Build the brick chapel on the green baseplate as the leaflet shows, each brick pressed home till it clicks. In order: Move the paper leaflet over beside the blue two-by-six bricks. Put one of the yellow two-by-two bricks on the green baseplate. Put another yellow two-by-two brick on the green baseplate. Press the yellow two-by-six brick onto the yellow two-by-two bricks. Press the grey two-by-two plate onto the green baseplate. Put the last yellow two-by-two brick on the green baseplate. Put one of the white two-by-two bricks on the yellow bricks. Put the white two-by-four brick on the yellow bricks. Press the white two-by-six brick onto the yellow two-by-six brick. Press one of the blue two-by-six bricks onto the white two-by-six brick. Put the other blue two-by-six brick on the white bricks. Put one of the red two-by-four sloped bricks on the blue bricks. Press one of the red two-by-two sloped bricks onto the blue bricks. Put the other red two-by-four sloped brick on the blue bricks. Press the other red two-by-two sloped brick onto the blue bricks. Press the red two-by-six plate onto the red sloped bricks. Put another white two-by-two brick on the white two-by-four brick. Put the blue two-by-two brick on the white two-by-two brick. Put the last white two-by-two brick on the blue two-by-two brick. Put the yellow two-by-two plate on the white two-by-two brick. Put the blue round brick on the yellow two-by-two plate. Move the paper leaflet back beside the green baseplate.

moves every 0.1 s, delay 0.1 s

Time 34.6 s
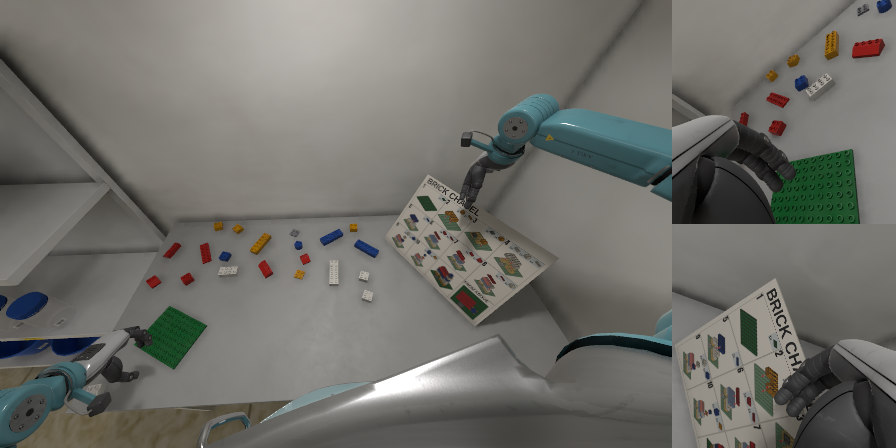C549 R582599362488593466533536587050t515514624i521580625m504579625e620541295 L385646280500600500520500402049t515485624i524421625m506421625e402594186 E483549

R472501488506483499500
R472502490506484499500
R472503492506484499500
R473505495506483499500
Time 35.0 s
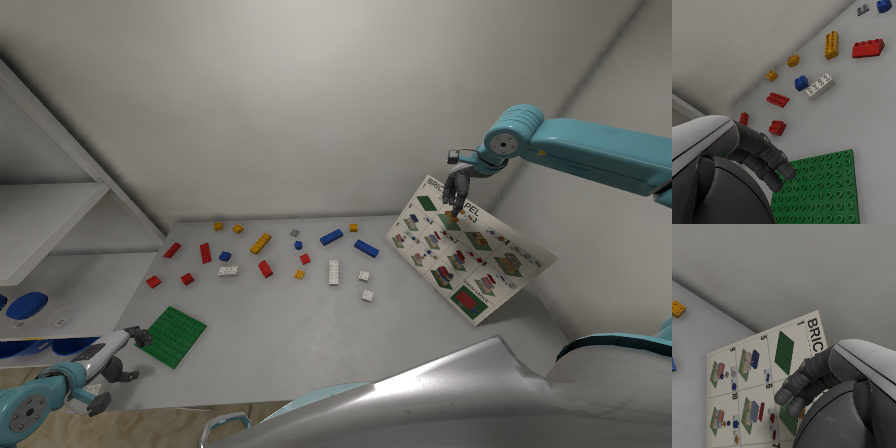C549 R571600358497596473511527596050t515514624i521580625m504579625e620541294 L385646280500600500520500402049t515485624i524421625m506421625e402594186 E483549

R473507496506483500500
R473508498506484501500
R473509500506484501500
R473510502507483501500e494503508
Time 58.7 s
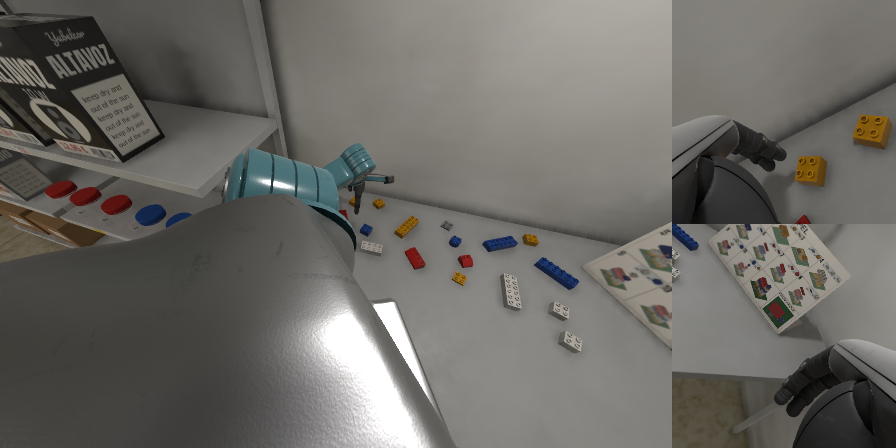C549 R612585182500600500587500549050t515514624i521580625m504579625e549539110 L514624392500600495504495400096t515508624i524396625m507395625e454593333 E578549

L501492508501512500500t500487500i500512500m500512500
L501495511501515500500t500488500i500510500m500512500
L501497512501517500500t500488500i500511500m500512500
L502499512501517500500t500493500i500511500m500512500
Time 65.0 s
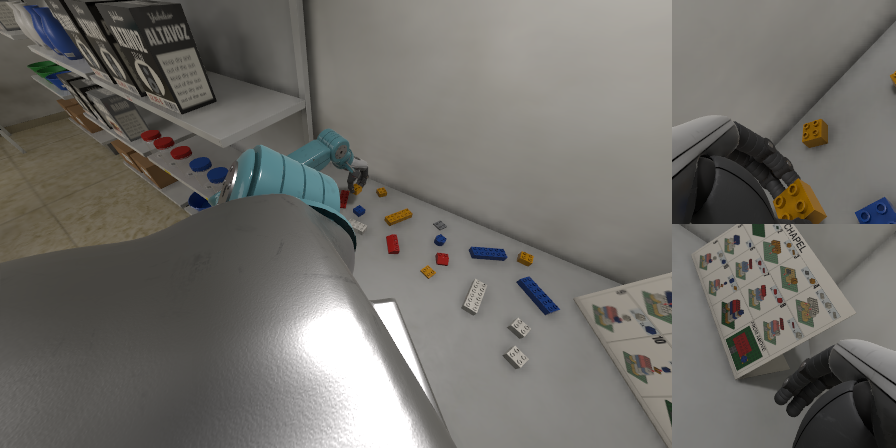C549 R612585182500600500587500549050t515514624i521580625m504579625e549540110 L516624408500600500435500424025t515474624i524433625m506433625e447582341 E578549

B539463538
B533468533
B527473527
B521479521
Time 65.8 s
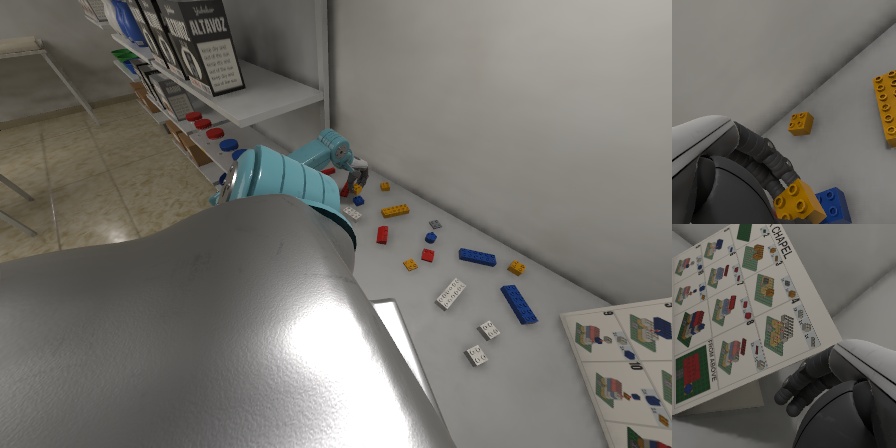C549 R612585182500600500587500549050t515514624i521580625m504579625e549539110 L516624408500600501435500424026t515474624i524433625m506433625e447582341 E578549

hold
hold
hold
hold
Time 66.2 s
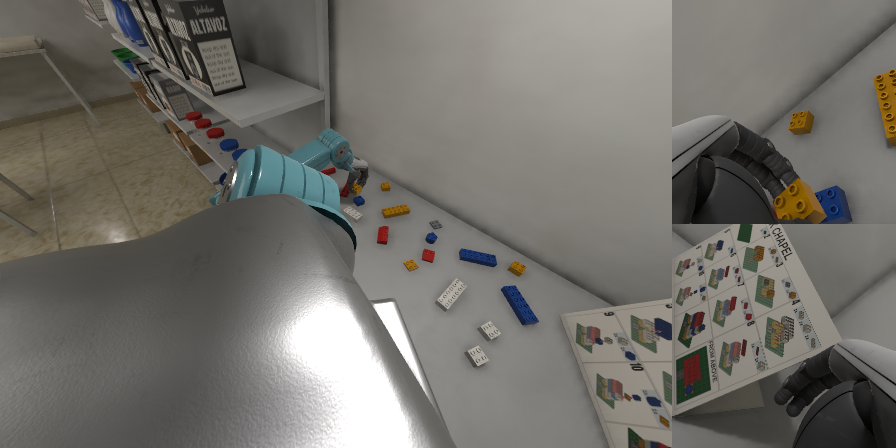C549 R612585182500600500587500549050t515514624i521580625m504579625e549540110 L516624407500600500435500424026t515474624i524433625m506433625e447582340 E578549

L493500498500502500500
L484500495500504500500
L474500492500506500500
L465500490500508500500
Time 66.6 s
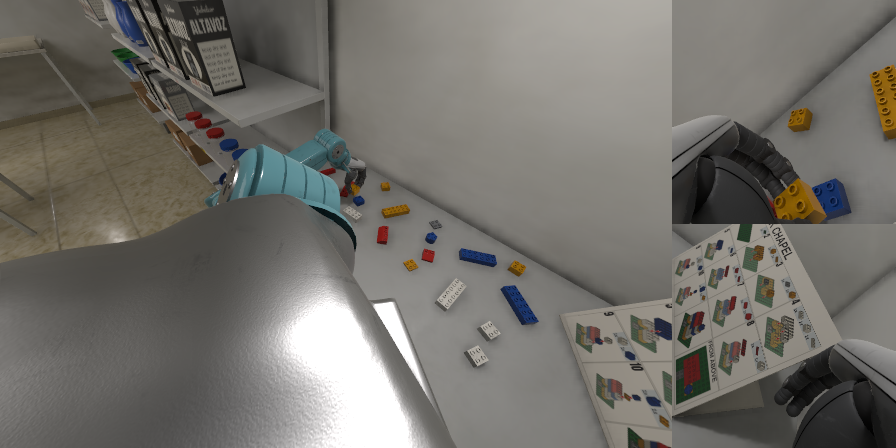C549 R612585182500600500587500549050t515514624i521580625m504579625e549539110 L513624407500600500433500426026t515474624i524433625m506433625e445582339 E578549

L458501488500510500500
L453501486499511500500
L451500486499511500500
L451500486499511500500
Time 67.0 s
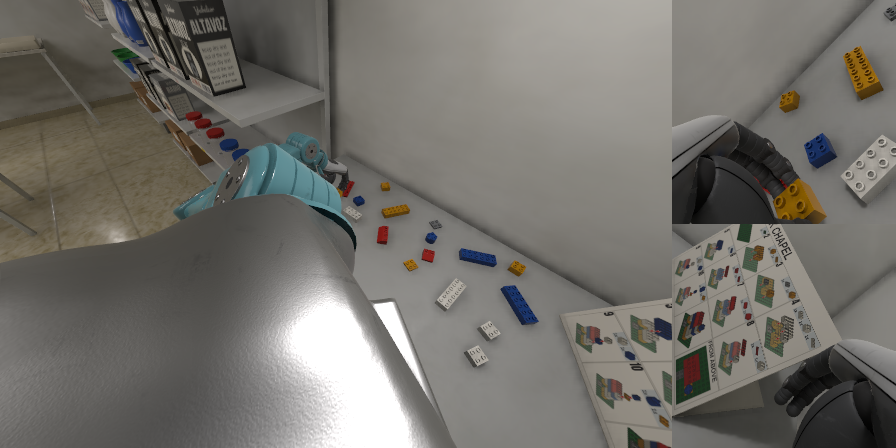C549 R612585182500600500587500549050t515514624i521580625m504579625e549540110 L496624401500600501424500436026t515474624i524433625m506433625e434579330 E578549

L451501486500511500500
L450501486500512500500
L450501486499512500500
L451502486499512500500
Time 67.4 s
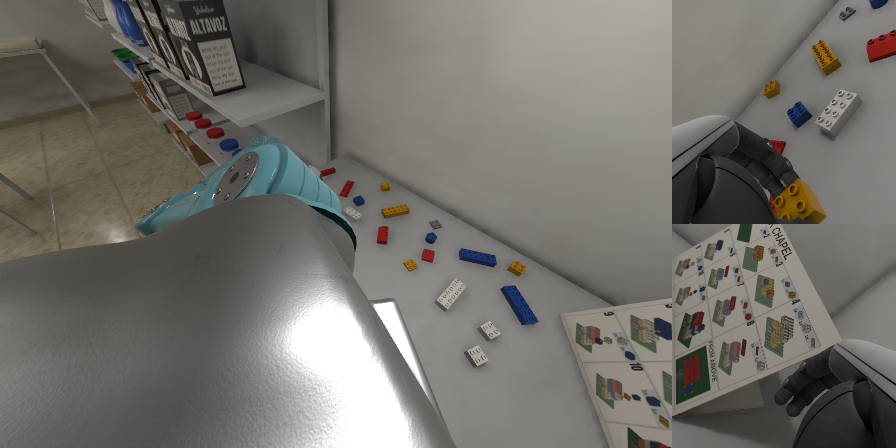C549 R612585182500600500587500549050t515514624i521580625m504579625e549540110 L475624395500600501414500449026t515474624i524433625m506433625e426576319 E578549

L452506486500511500500
L454511486500511500500
L464517489500509500500
L476520493499506501500
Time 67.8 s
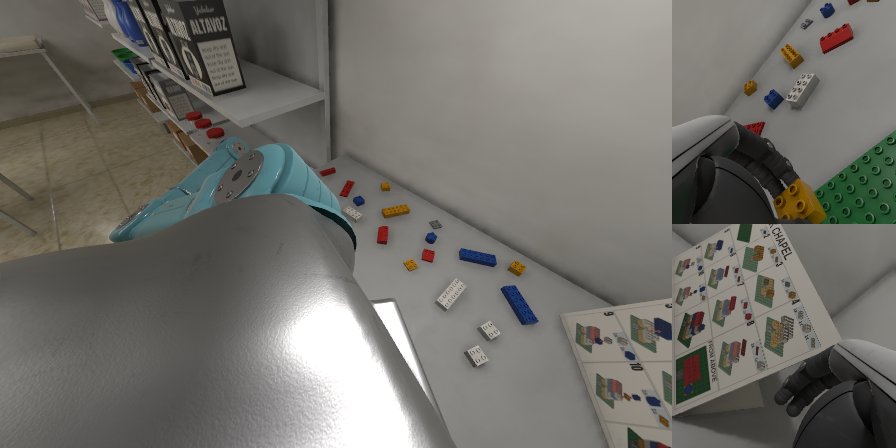C549 R612585182500600500587500549050t515514624i521580625m504579625e549540110 L455626389501600500407501464026t515474624i524433625m506433625e422574314 E578549

L488518497499503501500
L495513499
L499507499
L500502500
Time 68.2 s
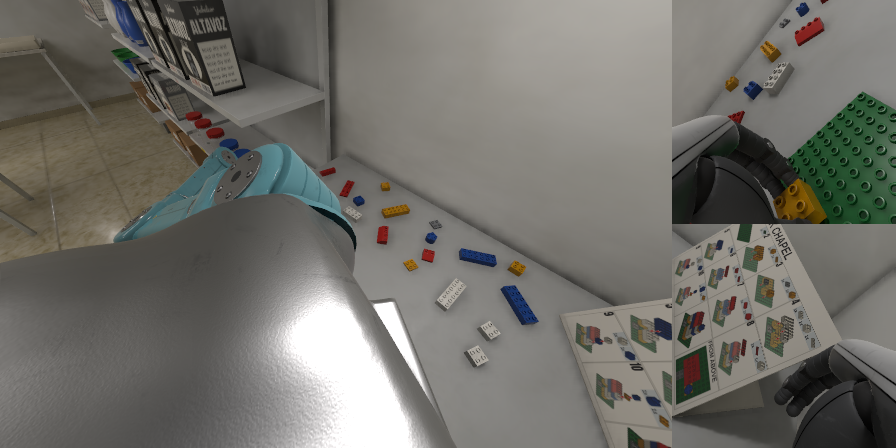C549 R612585182500600500587500549050t515514624i521580625m504579625e549539110 L448634387500600500405500469026t515474624i524433625m506433625e423575314 E578549

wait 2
L500500500
hold
L499503501
L499506502
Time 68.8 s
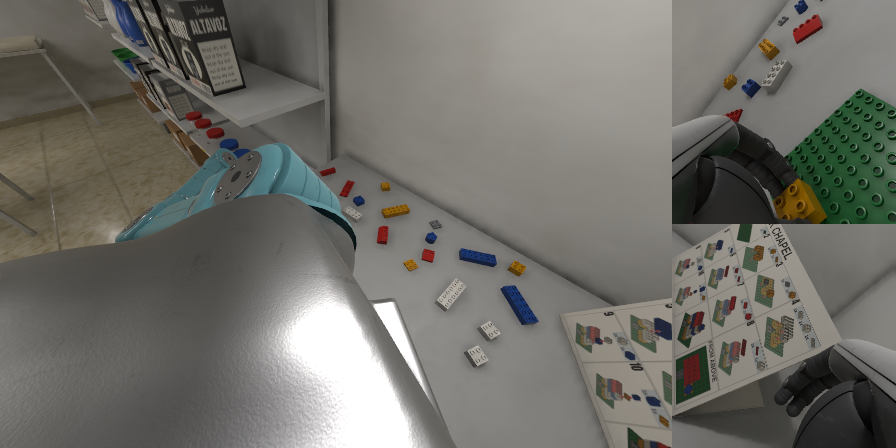C549 R612585182500600500587500549050t515514624i521580625m504579625e549540110 L447635387500600500405500469026t515474624i524433625m506433625e424576314 E578549

L499505501
L499503500
L500501499
L501501499
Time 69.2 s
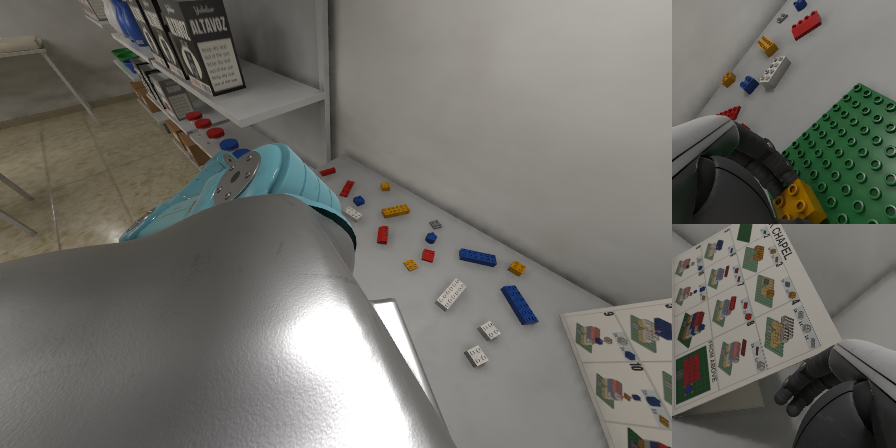C549 R612585182500600500587500549050t515514624i521580625m504579625e549540110 L447636388500600500405500469026t515474624i524433625m506433625e424576314 E578549

hold
L501500501
L500500502
hold
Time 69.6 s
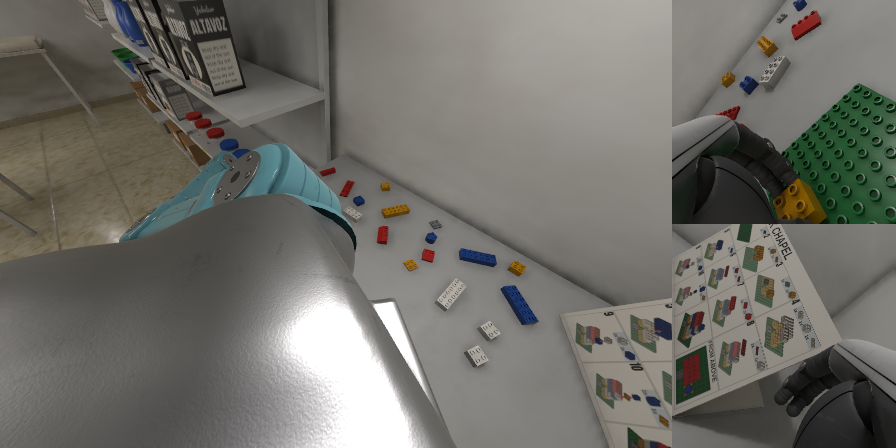C549 R612585182500600500587500549050t515514624i521580625m504579625e549540110 L447636388500600500405500469026t515474624i524433625m506433625e424576315 E578549

L499501500
L498501500
L498501499
hold
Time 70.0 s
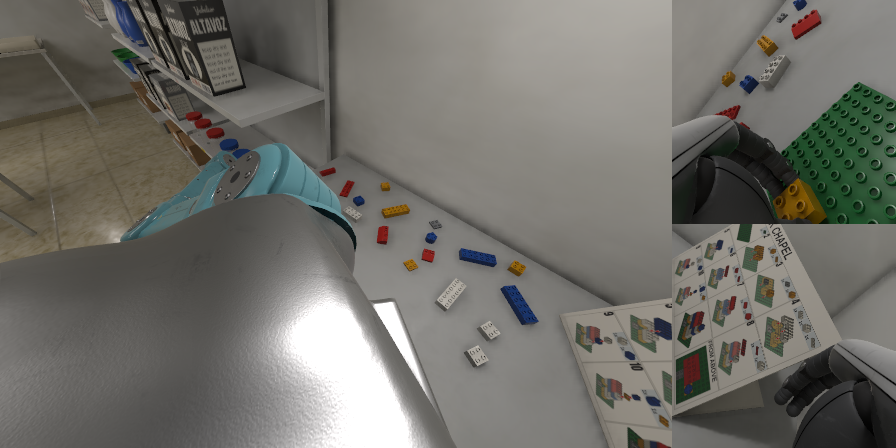C549 R612585182500600500587500549050t515514624i521580625m504579625e549540110 L447637388500600500405500469026t515474624i524433625m506433625e424576315 E578549

L500500499
hold
L501500500
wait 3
L500502500t504469489i498516495m499514495
L500504500t504466487i498518494m499516494
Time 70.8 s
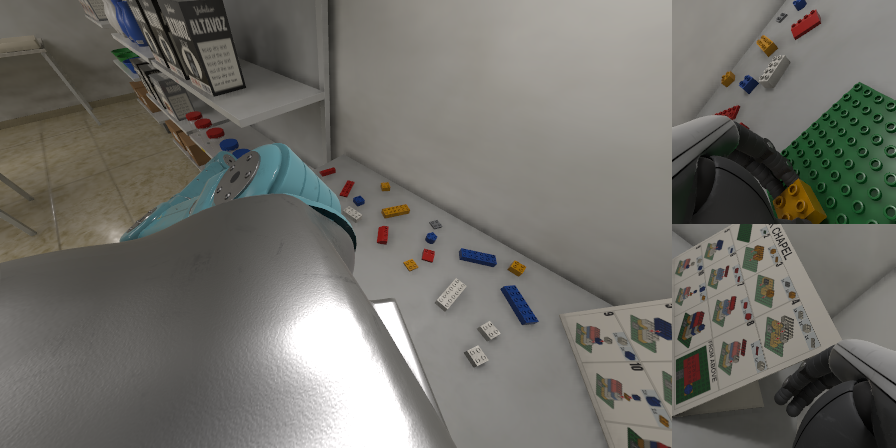C549 R612585182500600500587500549050t515514624i521580625m504579625e549540110 L447637388500600500405500469026t515474624i524433625m506433625e424576314 E578549

L500506500t504466486
L499507500t504465486
L499509500500500500500i497518494
L499509499
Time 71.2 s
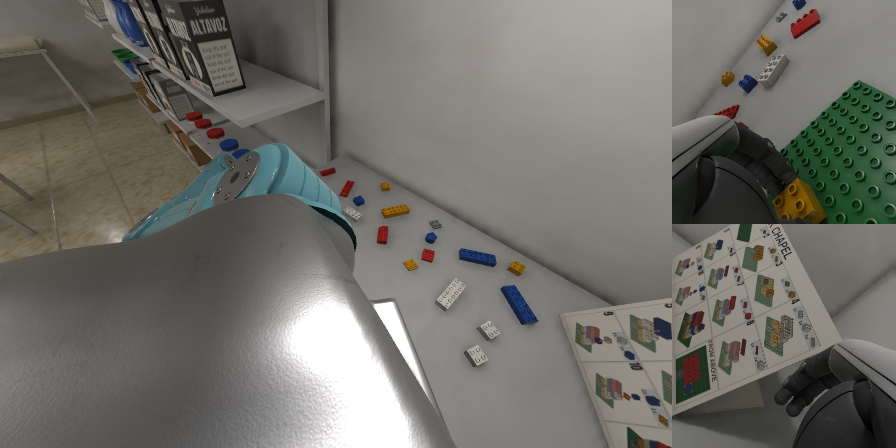C549 R612585182500600500587500549050t515514624i521580625m504579625e549540110 L447638388500600500405500469025t515473624i524433625m506433625e425577315 E578549

L499508499
hold
L499506500
L500504500
L500503500
L500501500
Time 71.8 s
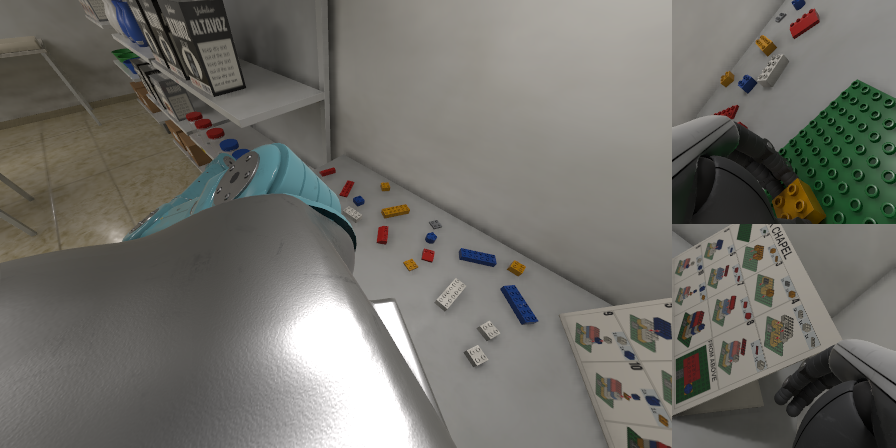C549 R612585182500600500587500549050t515514624i521580625m504579625e549540110 L447638388500600500405500469025t515474624i523433625m506433625e425577315 E578549

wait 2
L500501500t503473491i499514496m500512495
Lt501491498i500505499m500504499
Lt500501500i500499500m500499500
L500500500t500501500i499499500
Lt500501500i499498500m500498500
Lt500501500i500498500m500498500
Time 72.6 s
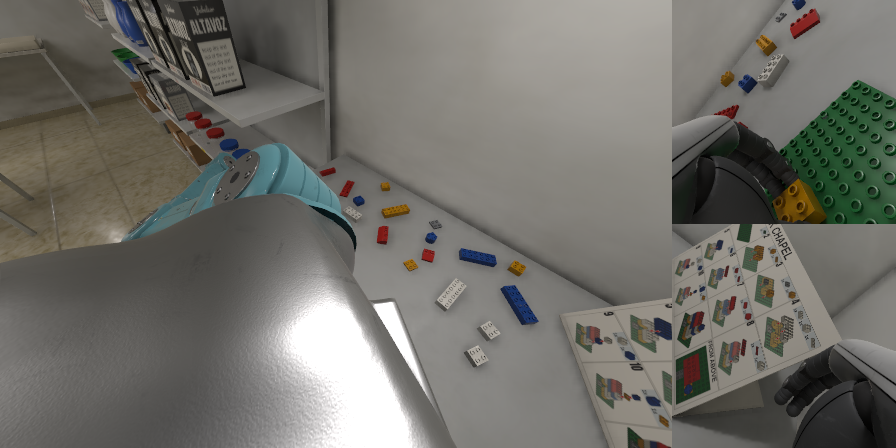C549 R612585182500600500587500549050t515514624i521580625m504579625e549539110 L447637388500600500405500469030t515476624i523431626m506431625e425577314 E578549

L500495500t500506500i500494500m500494500
L500488500t500509500i501492500m500492500
L502477501500499500500t500506500i501494500m500494500
L508469504500497500500
L522468509500492500500e498497500
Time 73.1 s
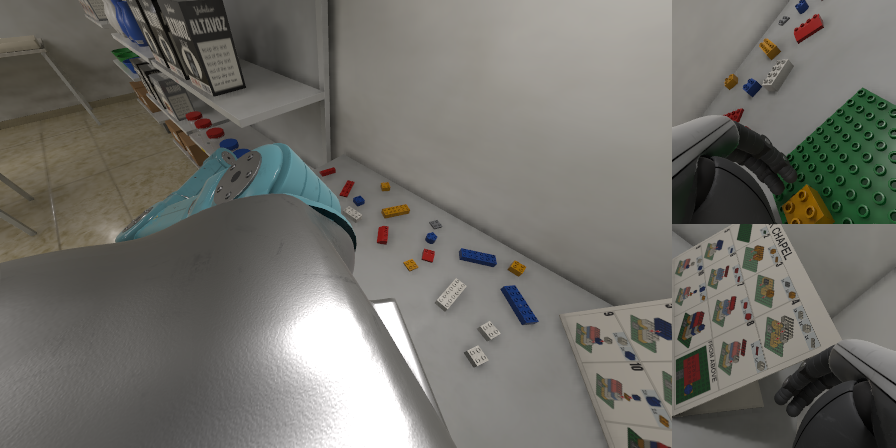C549 R612585182500600500587500549050t515514624i521580625m504579625e549539110 L448631388500600500405500468045t515484624i524424626m506423625e422574314 E578549

L535472514500487500500e505506503
L544482518500483500500t501499500
L547492520500482500500
L548498520500482500500
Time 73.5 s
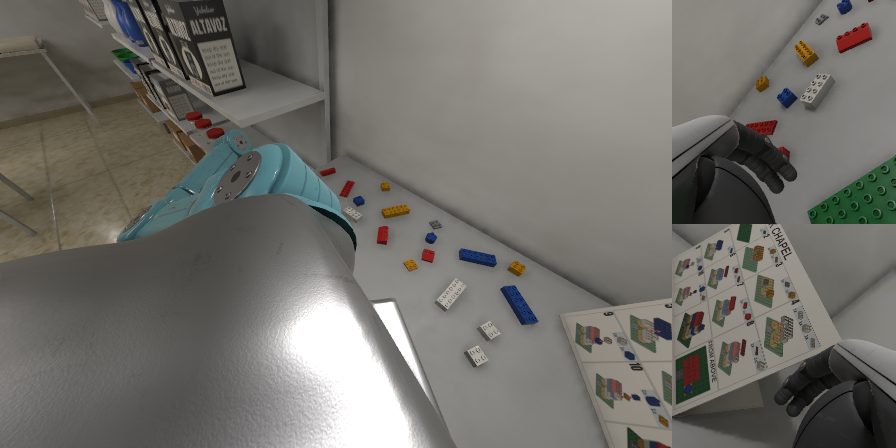C549 R612585182500600500587500549050t515514624i521580625m504579625e549540110 L461621393500600500412500453045t515484624i524423626m506423625e424576315 E578549

L549499520501481500500
L549499520501481500500
L549499520501481499500
L549500520500481499500
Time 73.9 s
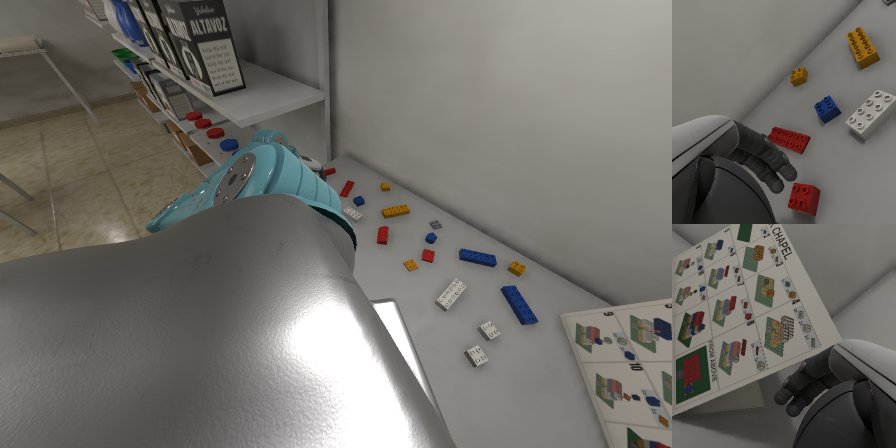C549 R612585182500600500587500549050t515514624i521580625m504579625e549540110 L481621402499600500428499431044t515483624i524423626m506423625e430578324 E578549

L549500520500482500500
L549500520501482500500
L549499520501481500500
L548499519500481500500
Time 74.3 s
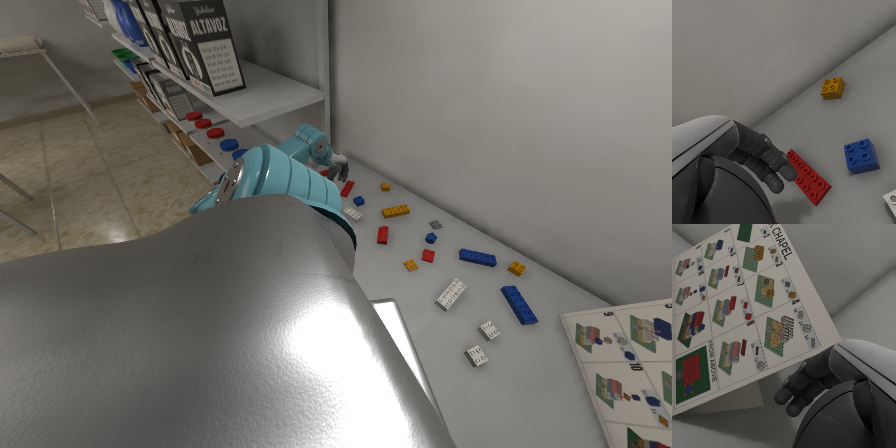C549 R612585182500600500587500549050t515514624i521580625m504579625e549540110 L502621410500600500449500414044t515483624i524423626m506423625e442582336 E578549

L548500520500481500500
L549500520501481500500
L549499520501482500500
L549500519501482500500
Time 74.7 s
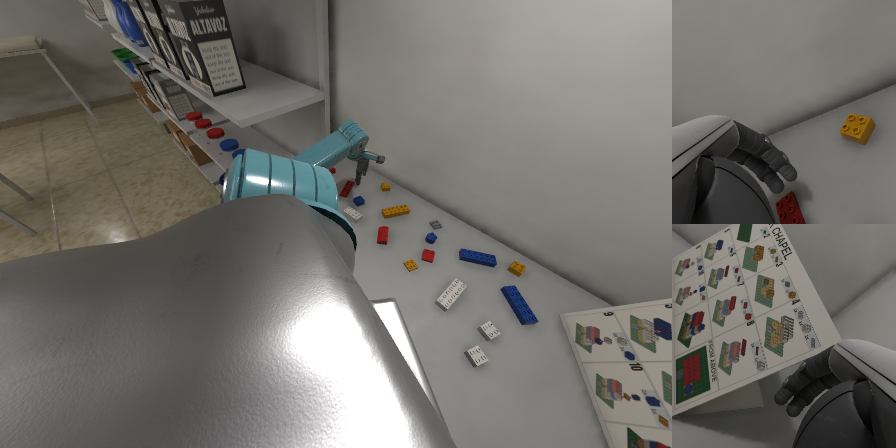C549 R612585182500600500587500549050t515514624i521580625m504579625e549540110 L523621419500600499474499403044t515483624i524423626m506423625e461582349 E578549

L547503519501482499500
L542507517501484499500
L535511514500487500500
L524514508500492500500
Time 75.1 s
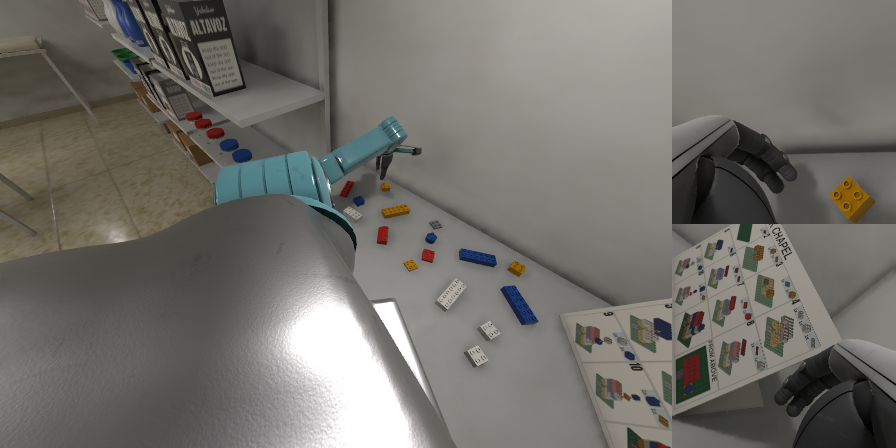C549 R612585182500600500587500549050t515514624i521580625m504579625e549540110 L542622427500600500500500400044t515483624i524423626m506423625e486579356 E578549

L512515503
L504511500500499499500
hold
L501501499
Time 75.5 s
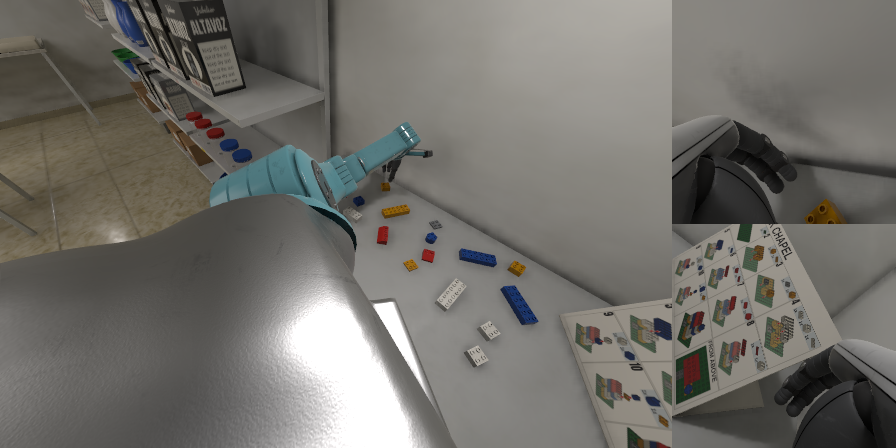C549 R612585182500600500587500549050t515514624i521580625m504579625e549540110 L548627430500600500508500400044t515483624i524423626m506423625e497578355 E578549

hold
hold
hold
L499506499t500503500i500498500m500498500
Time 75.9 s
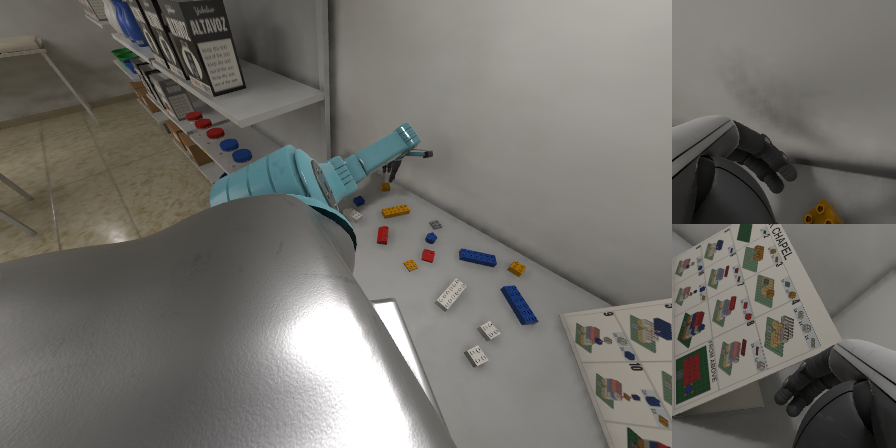C549 R612585182500600500587500549050t515514624i521580625m504579625e549540110 L549627430500600500508500400044t515483624i524423626m506423625e497579355 E578549

L498512499
L498518500500501500500i500498500m500498500
L498522500
L499521500
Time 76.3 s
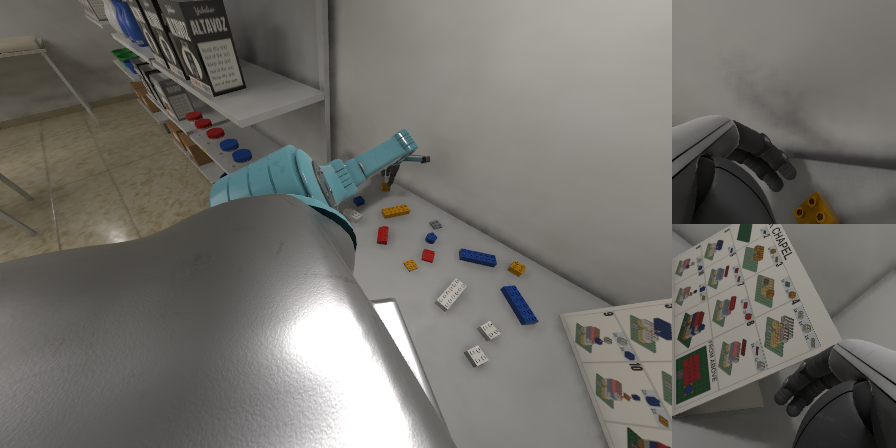C549 R612585182500600500587500549050t515514624i521580625m504579625e549540110 L548633430500600500507500400049t515485624i524421626m506421625e497580354 E578549

L500518500
L501511500
L500506500
hold
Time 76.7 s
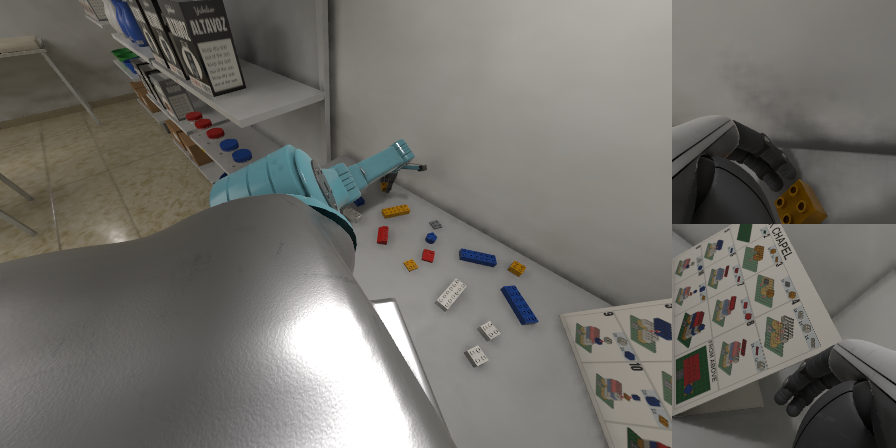C549 R612585182500600500587500549050t515514624i521580625m504579625e549540110 L548639429500600500507500400049t515485624i524421626m506421625e498581353 E578549

hold
hold
Lt500494500i500506500m500506500
Lt500488500i500511500m500511500
Lt500488500i500512500m500512500
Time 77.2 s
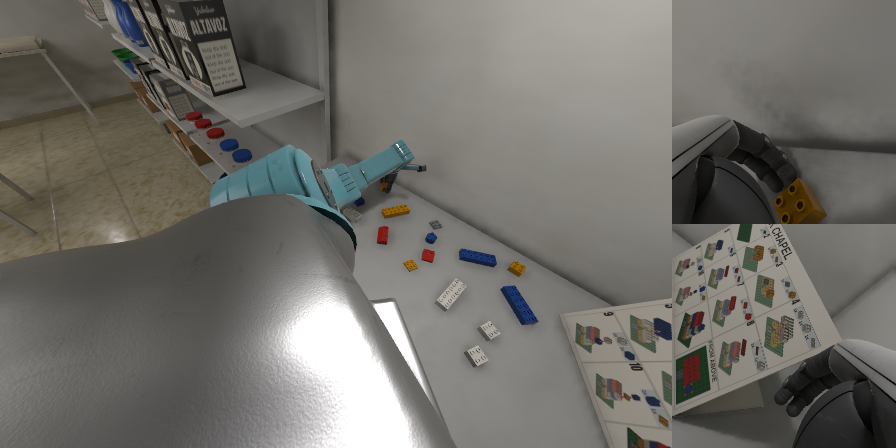C549 R612585182500600500587500549050t515514624i521580625m504579625e549540110 L548640429500600500507500400044t515483625i524424626m506424625e499582353 E578549

Li500505500m500507500
Lt500492498i499505499m500504499
Lt502479494i498510497m500509496
Lt503468487i498517494m499515493
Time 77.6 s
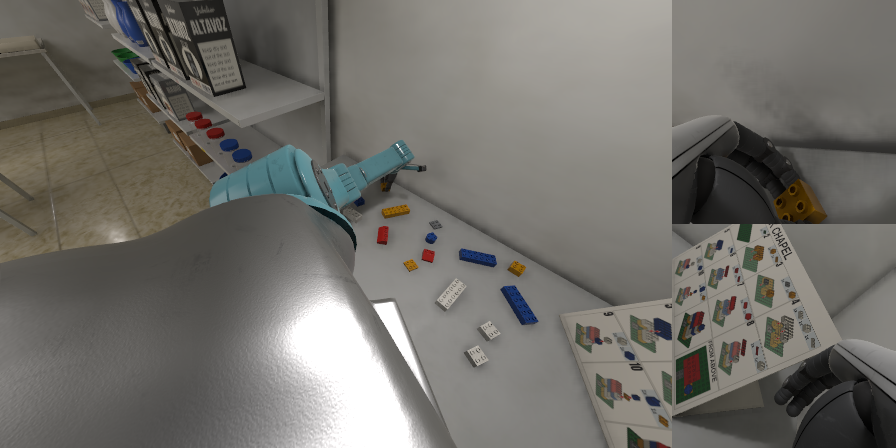C549 R612585182500600500587500549050t515514624i521580625m504579625e549540110 L548640429500600500507500400028t515475624i524432626m506432625e499582353 E578549

Lt504467487i498517494m499516493
L500497500t504466486i498519494m499517493
L500491500
L498482499
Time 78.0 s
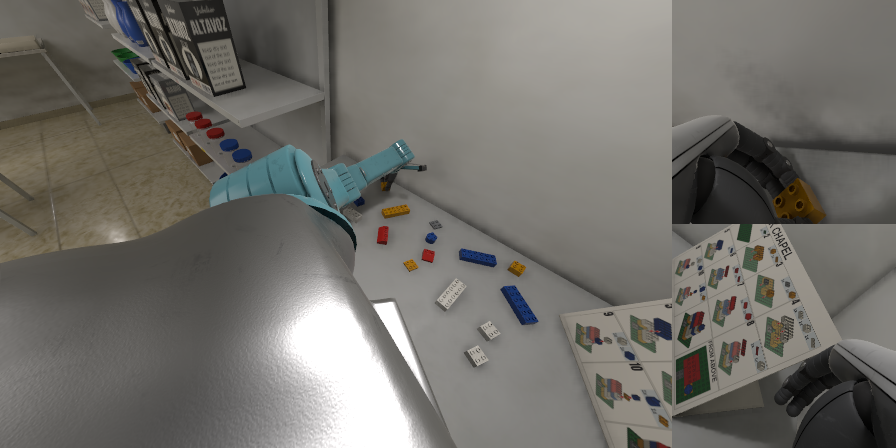C549 R612585182500600500587500549050t515514624i521580625m504579625e549540110 L548639429500600500507500400025t515473624i524433625m506433625e498582353 E578549

L495472497500502500500t503468487i498518494
L484471491500506500500t503470488i498517495m499516494
L471477483500511500500t503471489i498516495m499515494
L461485477500515500500t502472490m500514495
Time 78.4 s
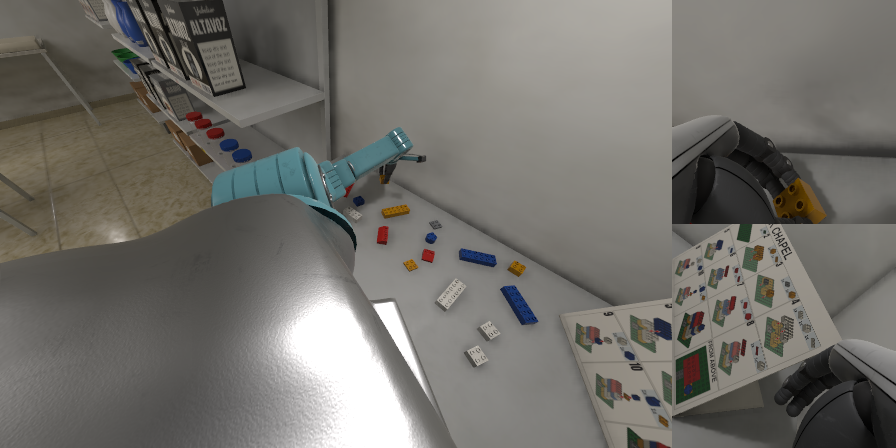C549 R612585182500600500587500549050t515514624i521580625m504579625e549540110 L543628427500600501501501400025t515473624i524433625m506433625e490581354 E578549

L458492475499517500500t502473491i498515496
L457497474499518501500t502474491m500513495
L456500474499518501500i498514496
L455501475499518500500t503475491
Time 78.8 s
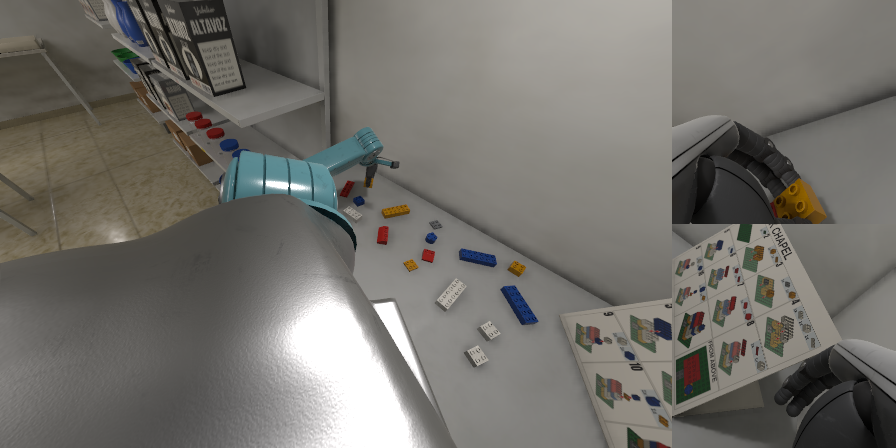C549 R612585182500600500587500549050t515514624i521580625m504579625e549540110 L526624416500600501477501403025t515473624i525433625m507432625e464582350 E578549

L455501475499517500500t503476492i498513496m499512495
L455501475499517500500
L456501475499517500500
L456501475500517500500
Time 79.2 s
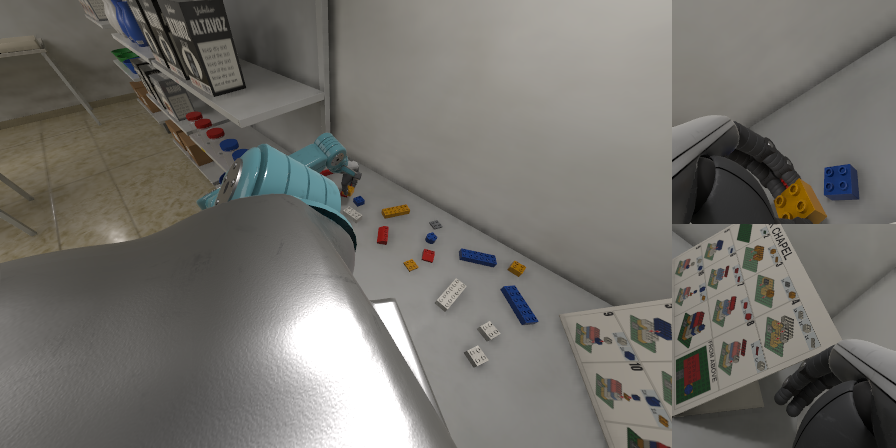C549 R612585182500600500587500549050t515514624i521580625m504579625e549540110 L507625405500600500453500412026t515473624i525433625m507432625e443581337 E578549

L456501474500517500500t503475491m499513495
L456500474499518500500
L456500475499518500500e476492465
L456500476499517500500t503473491i497514496e487505464
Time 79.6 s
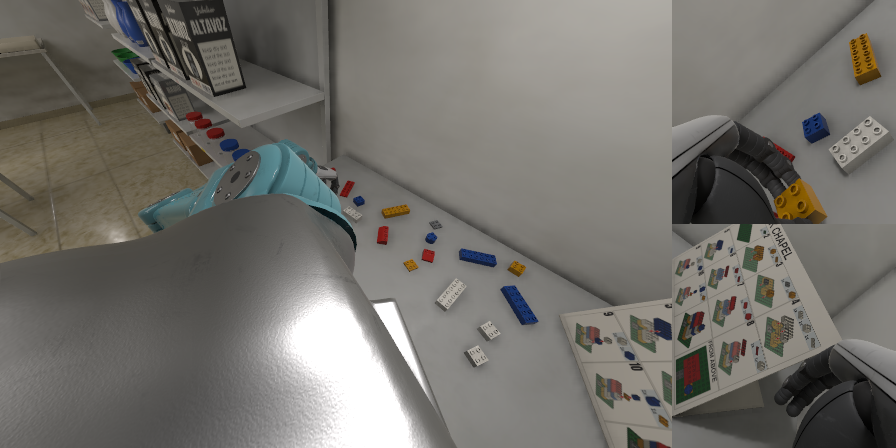C549 R612585182500600500587500549050t515514624i521580625m504579625e549540110 L488624394500600501432501427026t515473624i524433625m507433625e427575323 E578549

L457501475499517500500t503472490e490505465
L457501474500518500500m499514495e493505467
L457502474500518500500i498515495e494501473
L457504474499518500500e492494478
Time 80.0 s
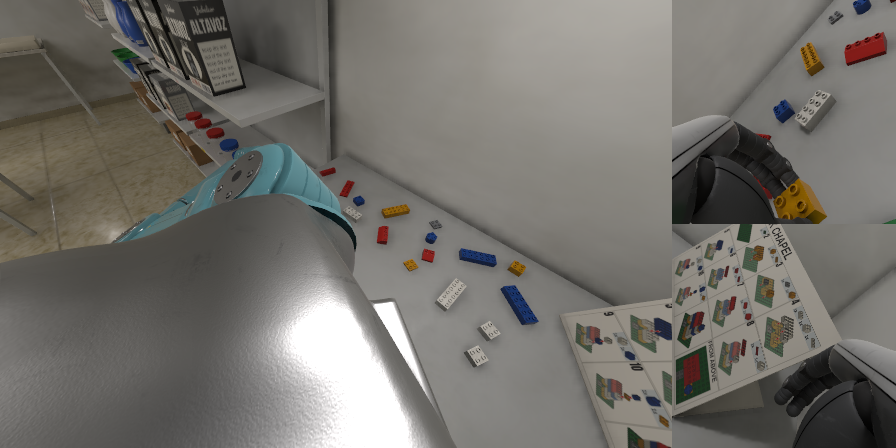C549 R612585182500600500587500549050t515514624i521580625m504579625e549539110 L470624383501600501416501447025t515473624i523433625m507433625e422576308 E578549

L457507475499517501500e493493482
L464514479499515501500e497498487
L476521486499510500500e501503494
L488523492499505500500
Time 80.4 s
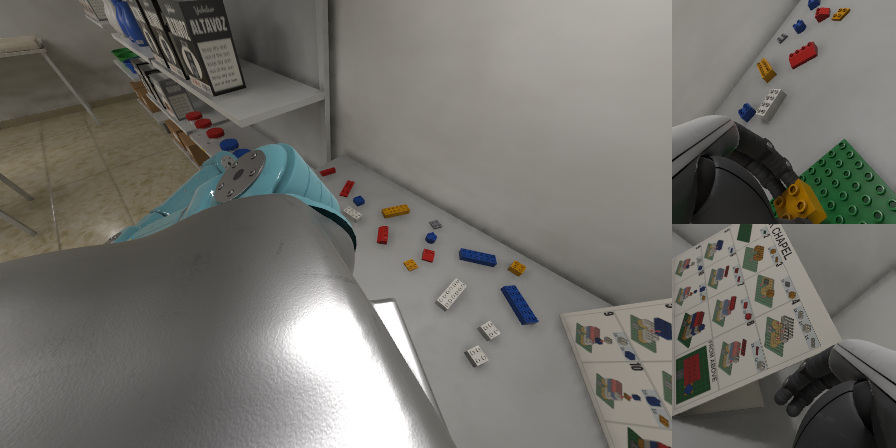C549 R612585182500600500587500549050t515514624i521580625m504579625e549540110 L453630373500600501405501468025t515473624i523433625m507433625e420575299 E578549

L496518497
L499510500500501501500
L500504500
hold
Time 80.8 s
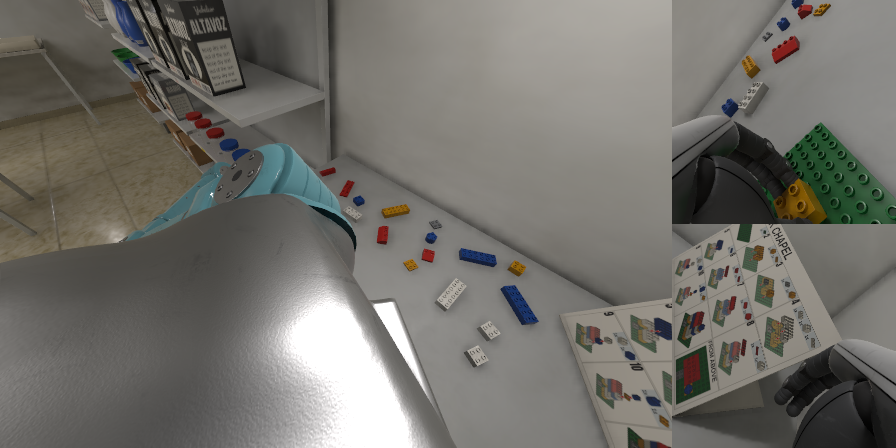C549 R612585182500600500587500549050t515514624i521580625m504579625e549539110 L451635372500600500405500470025t515473624i523433625m507433625e421577299 E578549

hold
L501502500
L502504500
L501504500
L500502500
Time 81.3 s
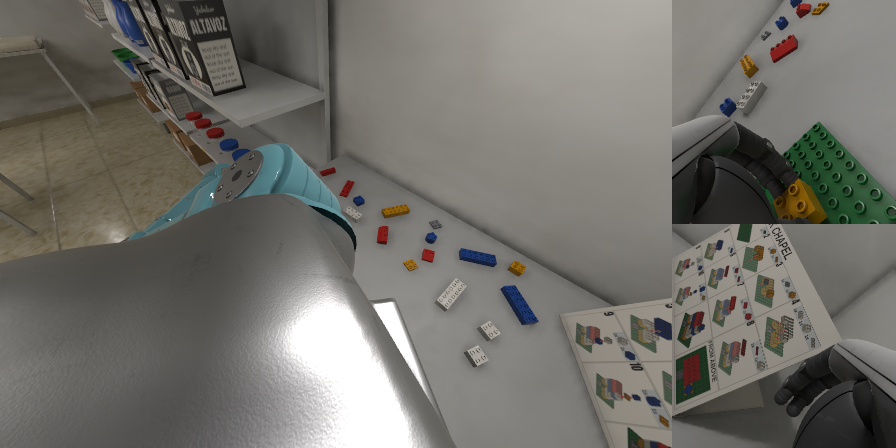C549 R612585182500600500587500549050t515514624i521580625m504579625e549539110 L452636372500600500405500470025t515473624i523433625m507433625e421577299 E578549

L500501500
L500501499
L501501500
hold
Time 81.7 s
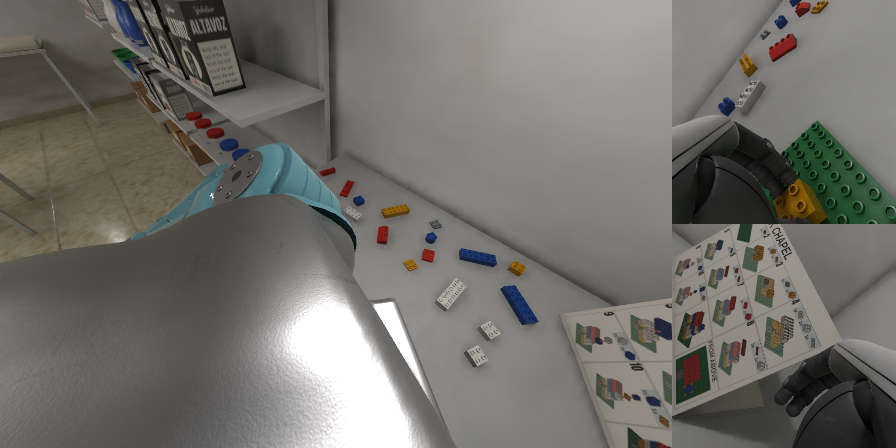C549 R612585182500600500587500549050t515514624i521580625m504579625e549539110 L452636372500600500405500470025t515473624i523433625m507433625e422578299 E578549

L500500502
hold
L499501501
L498501500
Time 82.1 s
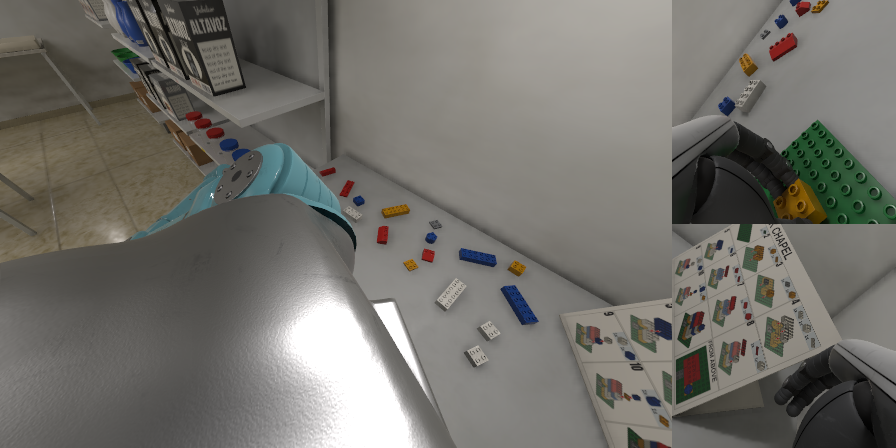C549 R612585182500600500587500549050t515514624i521580625m504579625e549539110 L452636373500600500405500470025t515473624i523433625m507433625e422578299 E578549

L498501499
L499501499
L500501499
hold
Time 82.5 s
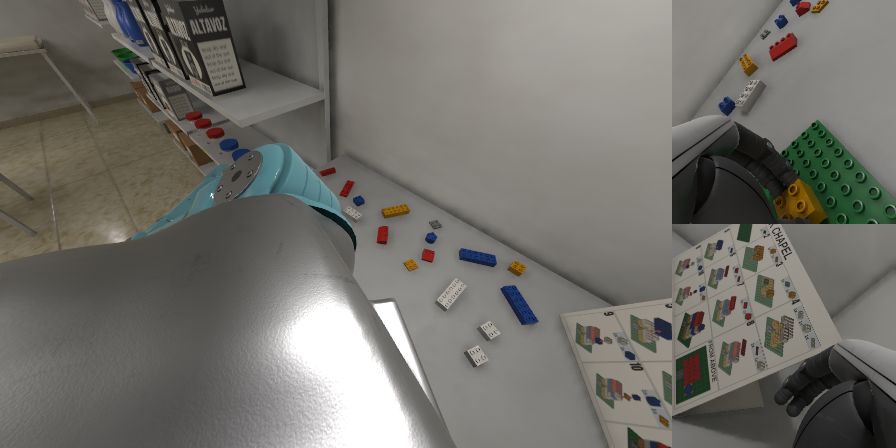C549 R612585182500600500587500549050t515514624i521580625m504579625e549539110 L452636373500600500405500470025t515473624i523433625m507433625e422578299 E578549

L501501500
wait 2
L500503500t504467487i499517495m499516494
L500504500t504466486m499516493
L500506500
L500508499
L500509499
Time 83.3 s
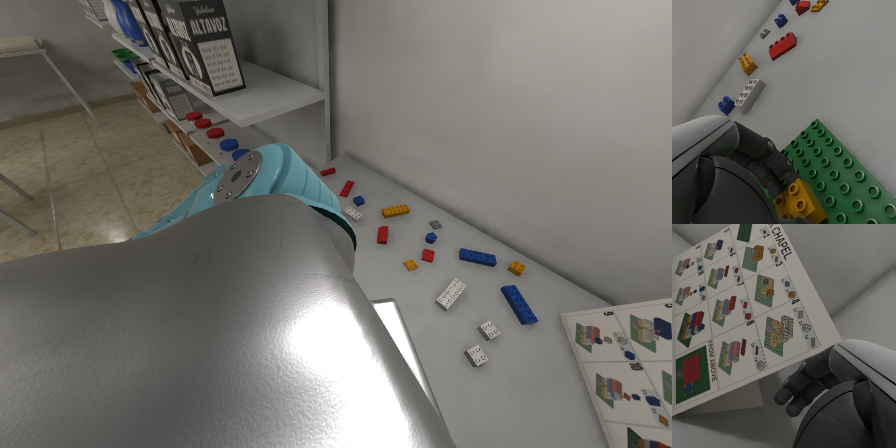C549 R612585182500600500587500549050t515514624i521580625m504579625e549539110 L452637373500600501405500470025t515473624i525433625m507433625e422578299 E578549

L500508499
L500508499i497517494
hold
L500506499
L500504499
L500503500
L501501500
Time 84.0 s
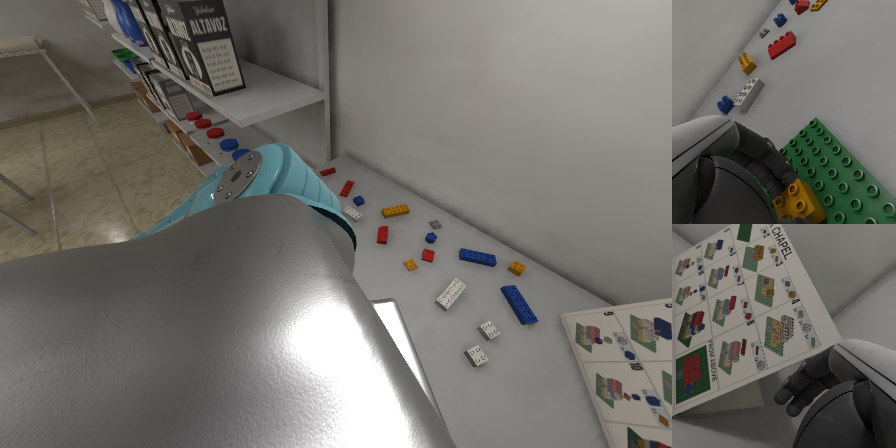C549 R612585182500600500587500549050t515514624i521580625m504579625e549539110 L452637373500600500405500470025t515473624i524433625m507433624e422578299 E578549

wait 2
Lt503473491i498513497m499512496
L500500500t501491498i499504499m500504499
Lt500501500i500499500m500499500
Lt500501500i500499500
Lt500501500i500498500m500499500
L501500500t500502500i500498500m500498500
